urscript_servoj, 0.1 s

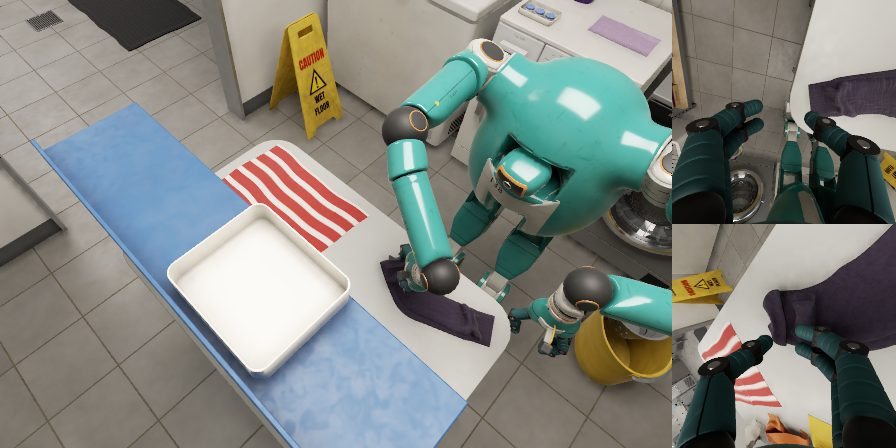R joints 111 24 -105 70 113 -97 6, 452 -86 890, -30 -44 -85, 47 70 -53, 24, tips 0 -21 145, 12 20 147, -12 20 147. L joints 84 72 -63 118 -89 90 -15, 418 221 943, 1 1 -100, 17 -99 -1, 46, tips 0 32 146, 12 -31 146, -12 -31 147. Torso joints 460. Base. Camera 929 112 1809, -41 -37 -83, -69 72 2
servoj([1.9391, 0.4203, -1.8299, 1.2214, 1.9754, -1.6870, 0.1033]) # right
rq_move(206) # right
set_thumb([0.000, -0.021, 0.145]) # right
set_index([0.012, 0.020, 0.147]) # right
set_middle([-0.012, 0.020, 0.147]) # right
servoj([1.4633, 1.2526, -1.1008, 2.0663, -1.5456, 1.5723, -0.2565]) # left
rq_move(163) # left
set_thumb([0.000, 0.032, 0.146]) # left
set_index([0.012, -0.031, 0.146]) # left
set_middle([-0.012, -0.031, 0.147]) # left
set_torso([0.460])
set_base([0.000, 0.000, 0.0000])

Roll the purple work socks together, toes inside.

servoj([1.9721, 0.5526, -1.8172, 1.4130, 1.9575, -1.5295, 0.1664]) # right
set_thumb([0.000, -0.021, 0.146]) # right
servoj([1.4636, 1.2526, -1.1009, 2.0672, -1.5457, 1.5729, -0.2555]) # left
set_index([0.012, -0.032, 0.146]) # left
